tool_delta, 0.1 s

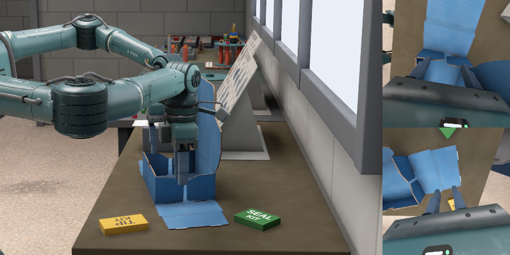R -21 406 1258, -1 100 2, 20 2 -98, 29. L -54 428 1561, 2 100 0, 98 -2 19, 74. Base. Camera 1305, 0 23 97, 100 0 0

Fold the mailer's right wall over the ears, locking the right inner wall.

R514525507500500500481 L501498524502500500501 B500500500
